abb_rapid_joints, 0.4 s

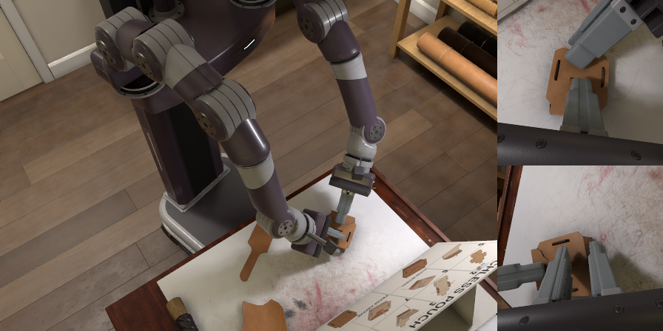R joints 4 69 23 70 98 32 72, 559 -102 804, 36 51 -78, 28 -86 -43, 24. L joints -11 60 60 28 84 38 47, 533 -45 814, 23 -67 -70, -95 -32 0, 0. Torso joints 791. Base. Camera 832 -577 1880, -44 38 -81, 73 68 -8
T_ROB_R: MoveAbsJ [3.6,69.5,23.3,69.8,97.8,32.3,72.1], vmax, fine, tool0;
T_ROB_R: g_MoveTo 23.9;
T_ROB_L: MoveAbsJ [-11.2,60.1,59.8,28.4,83.7,38.4,46.9], vmax, fine, tool0;
T_ROB_L: g_MoveTo 0.0;
Set_torso [790.8];
Set_base [0.0,0.0,0.0];

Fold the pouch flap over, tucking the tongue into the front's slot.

T_ROB_R: MoveAbsJ [3.3,63.9,30.2,68.7,102.0,29.6,66.5], vmax, fine, tool0;
T_ROB_R: g_MoveTo 63.9;
T_ROB_L: MoveAbsJ [-10.7,56.6,63.1,28.1,81.3,38.0,48.9], vmax, fine, tool0;
T_ROB_L: g_MoveTo 40.0;
Set_torso [795.3];
